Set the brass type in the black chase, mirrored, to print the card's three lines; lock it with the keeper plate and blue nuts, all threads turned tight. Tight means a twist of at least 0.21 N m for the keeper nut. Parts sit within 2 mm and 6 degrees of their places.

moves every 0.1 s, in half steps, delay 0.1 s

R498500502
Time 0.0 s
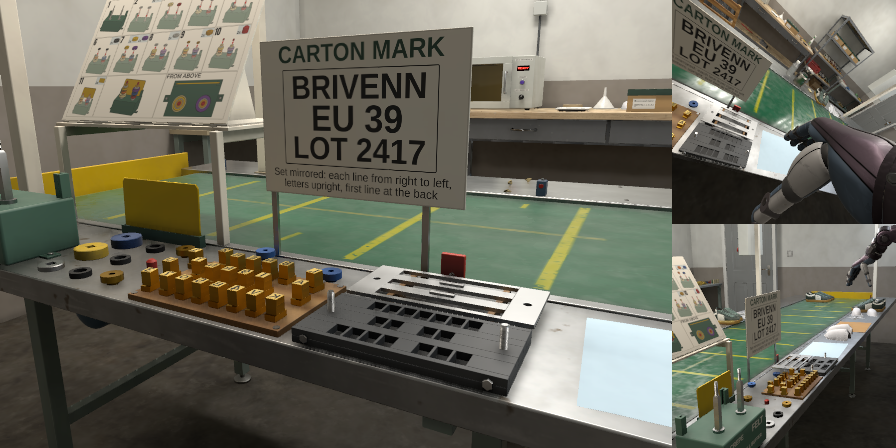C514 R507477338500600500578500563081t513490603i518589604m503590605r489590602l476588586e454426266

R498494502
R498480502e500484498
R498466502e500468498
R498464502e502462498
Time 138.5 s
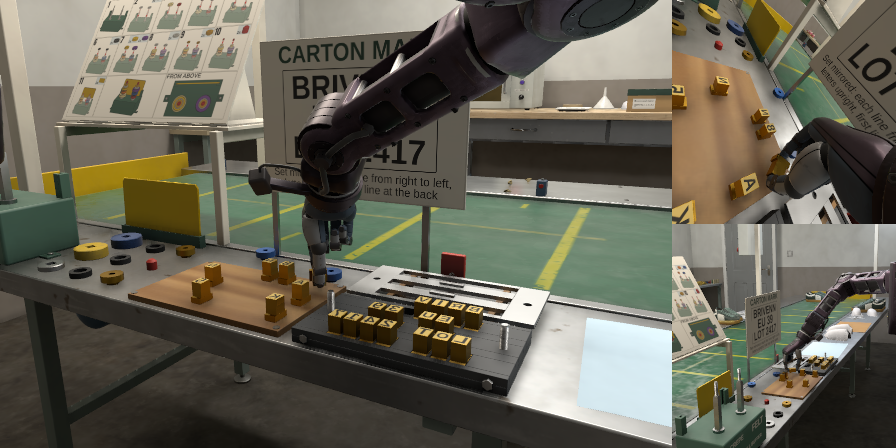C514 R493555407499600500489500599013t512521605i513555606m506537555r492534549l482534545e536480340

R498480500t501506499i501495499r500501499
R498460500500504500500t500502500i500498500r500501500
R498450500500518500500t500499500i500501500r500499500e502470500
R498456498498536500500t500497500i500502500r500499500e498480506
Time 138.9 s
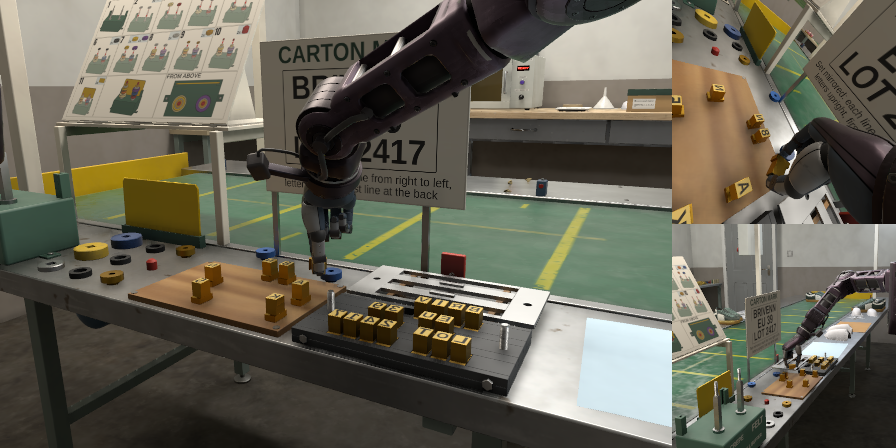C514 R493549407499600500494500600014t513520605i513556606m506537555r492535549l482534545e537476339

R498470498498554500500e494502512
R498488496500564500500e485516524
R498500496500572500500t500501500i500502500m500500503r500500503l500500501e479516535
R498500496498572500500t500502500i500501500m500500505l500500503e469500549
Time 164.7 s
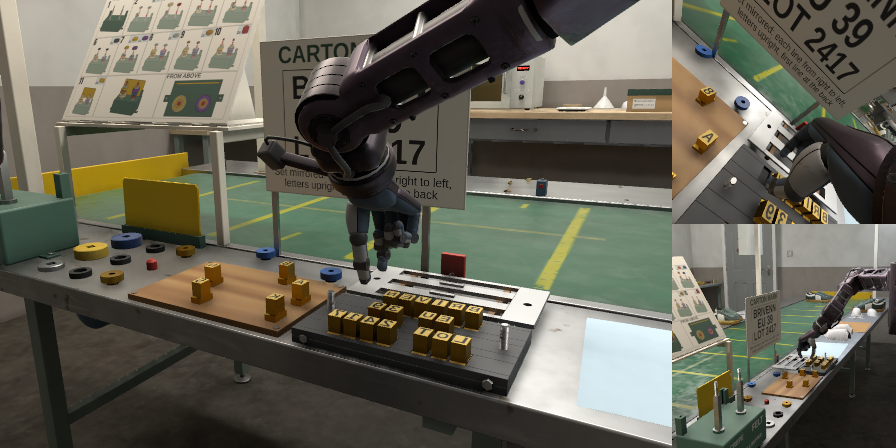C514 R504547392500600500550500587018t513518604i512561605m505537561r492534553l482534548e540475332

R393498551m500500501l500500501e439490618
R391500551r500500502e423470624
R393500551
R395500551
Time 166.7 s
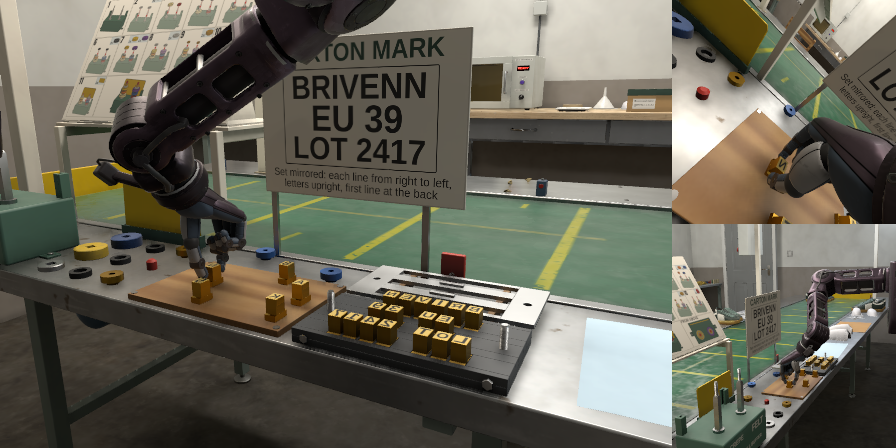C514 R458555415500600500550500587008t513525604i513553606m505536562r492534556l482533550e501475374

Rt500504500i501494500
Rt500501499i500497499
Rt501506498i501494497m500500499r500500498l500500499
Rt501507498i501494497m500500497l500500498
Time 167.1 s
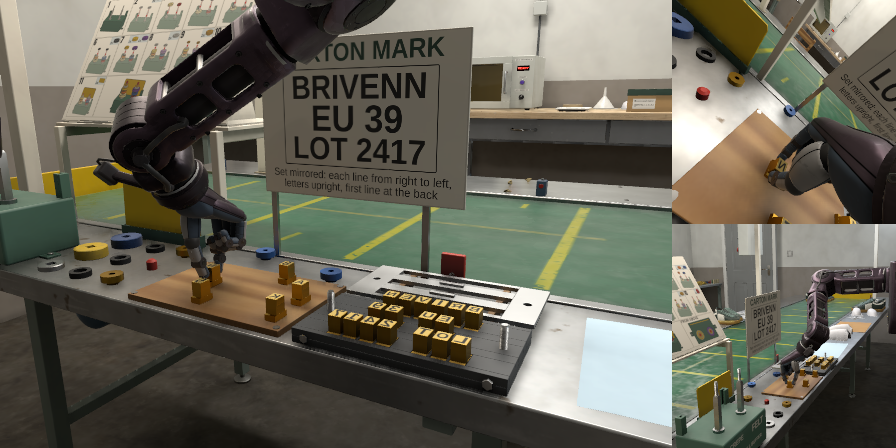C514 R458555415500600500550500587006t513525604i513551605m505537562r492534555l482533550e501475374

Rt501508498i501493498r500500497
R500496498i501494499m500500497l501500498
R500486498m500500497r500500498l501500498
R498472500i501493498r500500498
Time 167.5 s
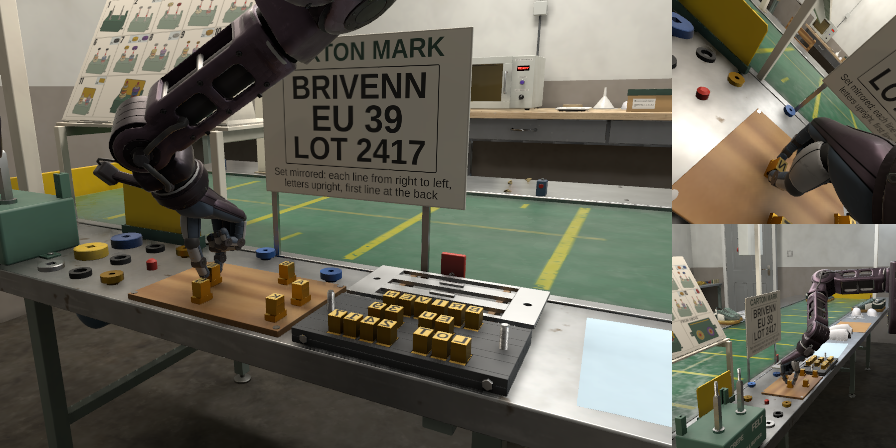C514 R458554414500600500550500587005t513526604i513551606m505537559r492534553l483533547e501474374

R498458500
R502452498m500500498r500500498l500500498e500448498
R522460489496500498500e508442492
R545474477492500496500e524454483
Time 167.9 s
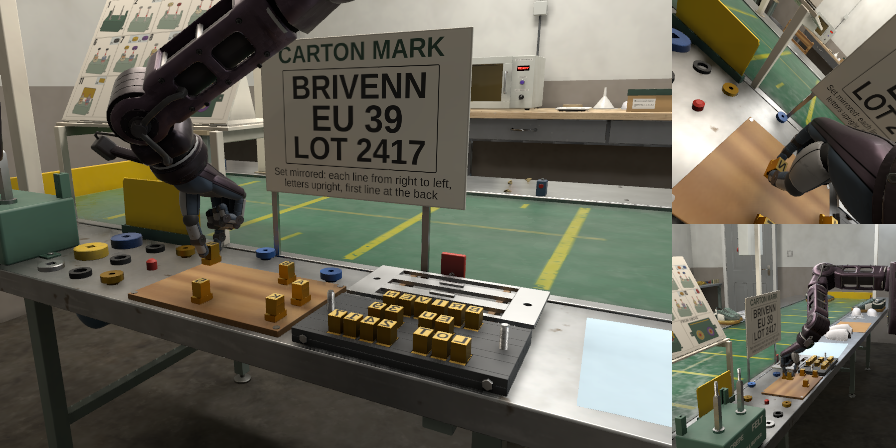C514 R459546414500600500550500587005t513526604i513550605m506537557r492534551l483533546e501468374

R569488466490502494500e545466471
R585498458488500492500
R593500456486500490500m500500499r500501499l500501500
R593498454486500490500
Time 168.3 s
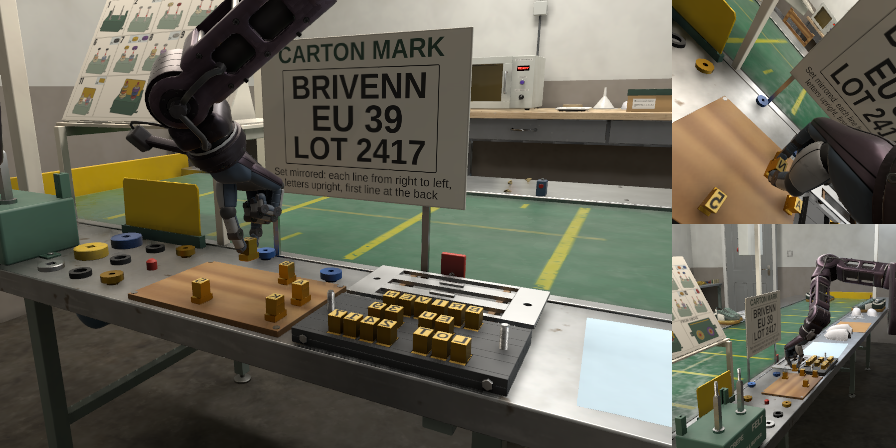C514 R477544406506599492550504586005t513526604i513550605m506537556r492534550l482533545e512459366

R591498454486500490500
R593500454486500490500e557490445
R593500456486500490500
R589502458488500492500
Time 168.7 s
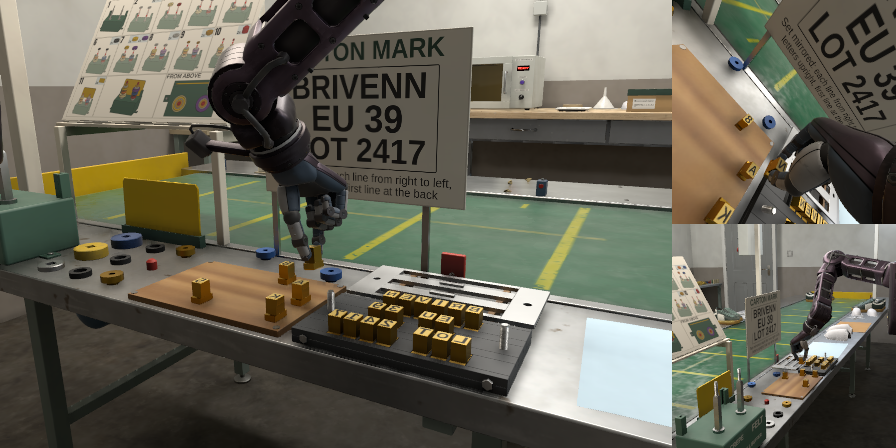C514 R496544397512598482550509586005t513526604i513550605m506537555r492535549l482534545e524457355

R571508464490500492500
R551514473492500494500e527512469
R526512487e516514482
R508506494498500498500e508508492
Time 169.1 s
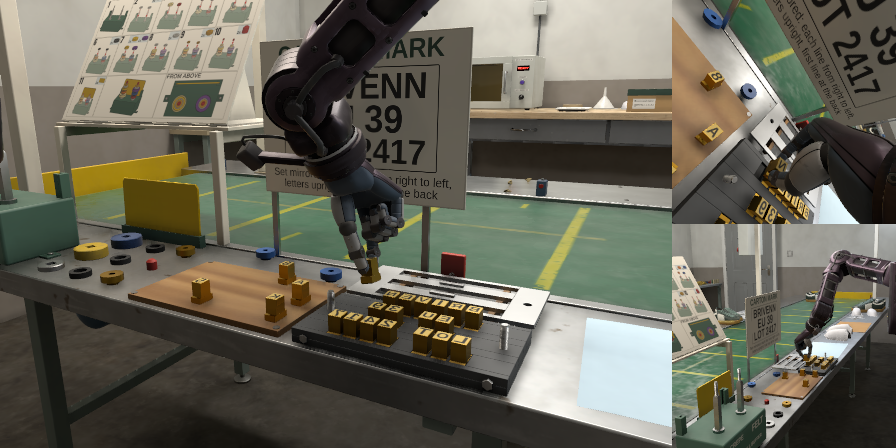C514 R508547391516596477551512585005t513526604i513550605m506537555r492535549l482534545e530458348

hold
hold
hold
R498514502500500498500
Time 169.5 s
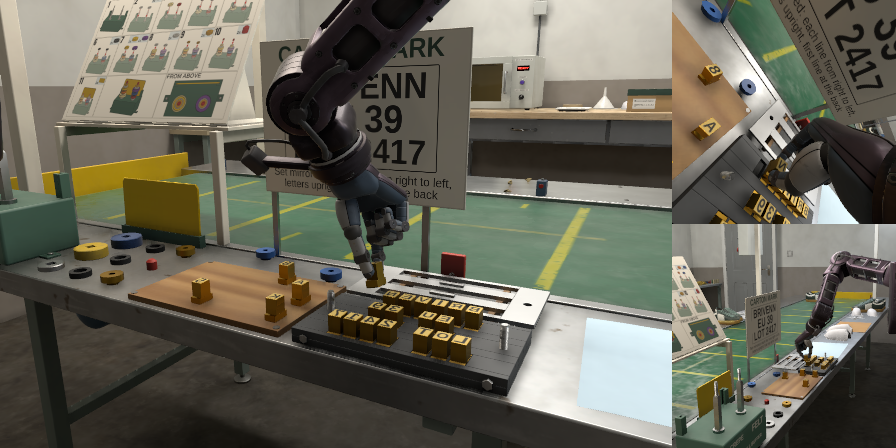C514 R508547391516596477551512585005t513526604i513550605m506537555r492535549l482534545e530458348

R498530504498500496500
R498530502
R498520500
R498508502
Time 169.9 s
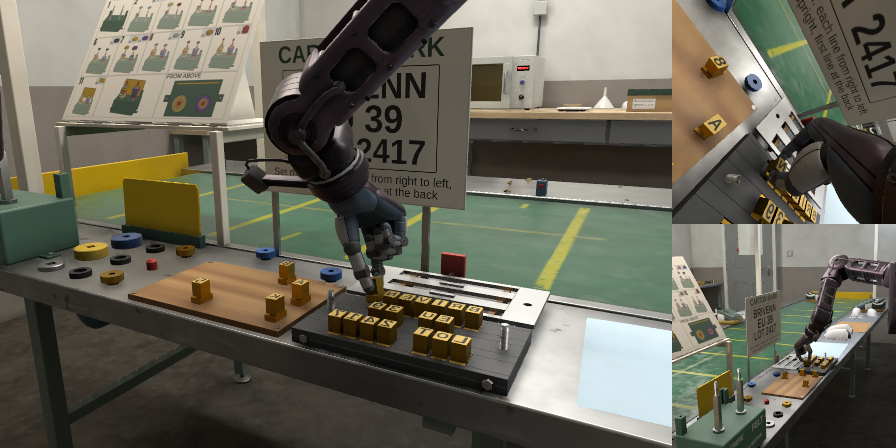C514 R509552391518595476551512585005t513526604i513550605m506537555r492535549l482534545e529462350

R496502504502500500500
R498502500514500508500
R502506492526500519500e548540433
R506508486533500523500e558564407
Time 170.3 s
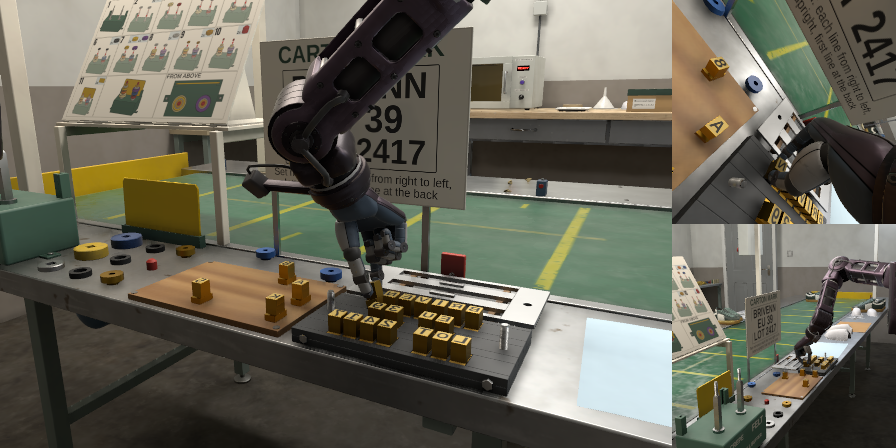C514 R508553391512598484550508586005t513526604i513550605m506537555r492535549l482534545e533465345

R508510486531500521500
R504506492522500515500
R498502498e513526466
hold
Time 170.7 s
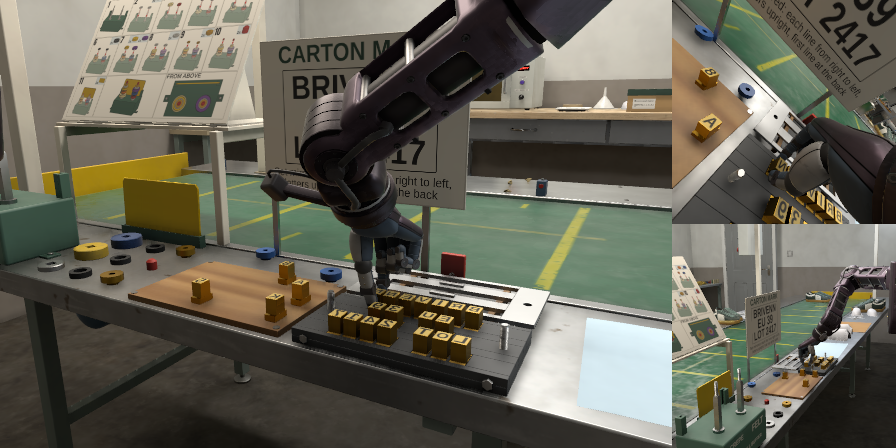C514 R509555390502600499550500587005t513526604i513550605m506537555r492535549l482534545e540474332

hold
hold
R498498500t500503499i500497499
Rt499500500i500500501e502510492
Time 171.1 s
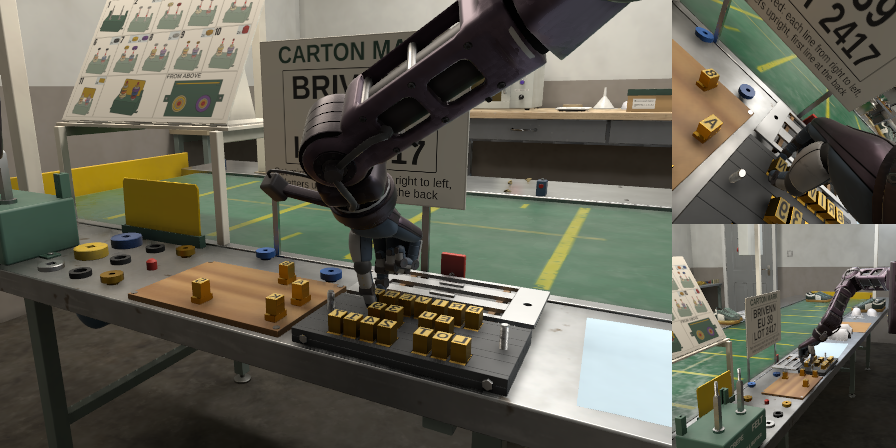C514 R509555390502600499550500587005t513526604i513550605m506537555r492535549l482534545e540475332

R498496500t500498500i500502500
R498494500t500496500i500504500e504510488
R498486500t501492500i500509499m500500502r500500502l500500501
R498478500t500493500m500500504r500499504l500499503
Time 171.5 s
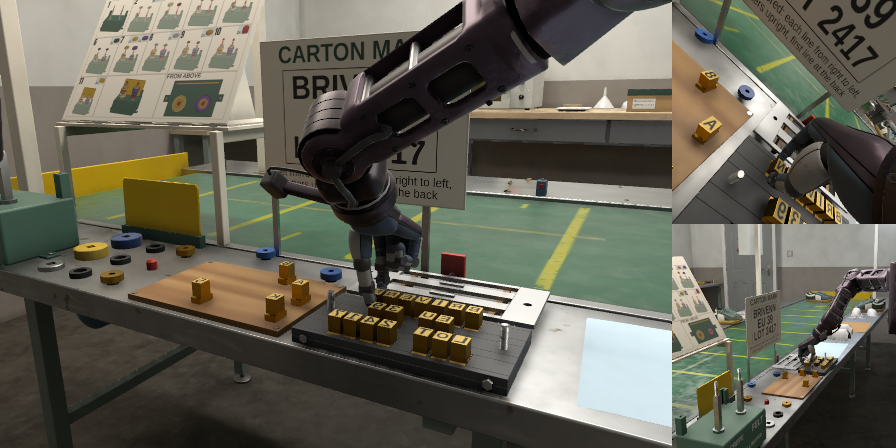C514 R509554390502600499550500587012t513522604i513555606m506537555r492535550l482534545e541476330

R498468500t500497500
R500468500i500502500m500500505r500499504l500499503
R518476508r500500502
R538488519m500500503r500500502
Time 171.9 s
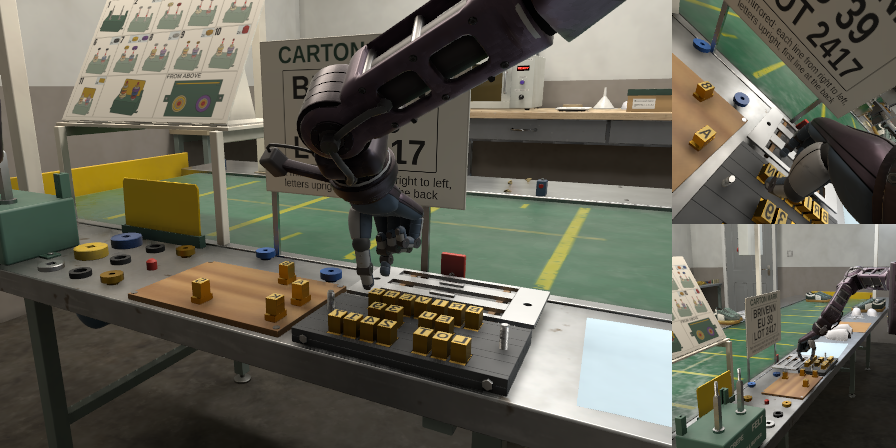C514 R511548390502600499550500587018t513518604i513561605m506537561r492533554l482532549e541473328

R559494528l501500501
R573498534500500502500
R579498536502500502500
R577500536
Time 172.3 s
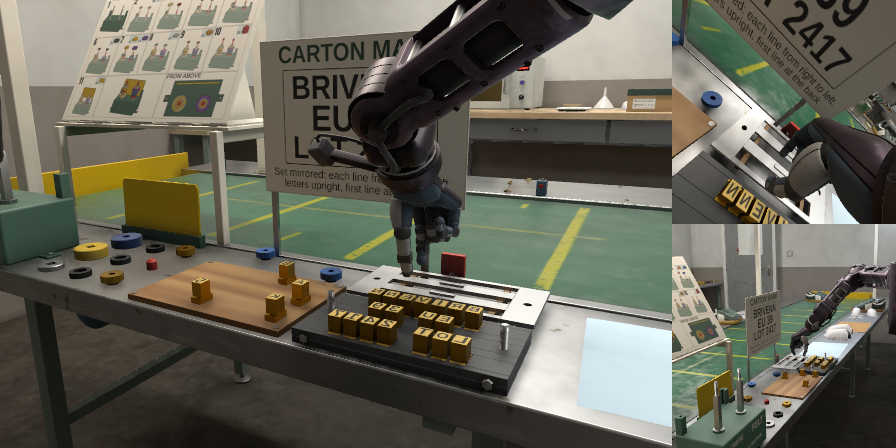C514 R523547396501600499550500587017t513519604i513561605m506537562r492534555l482532549e542471326

R563514528e502516498
R545526521e498524502
R524522511e500518500
R508508504
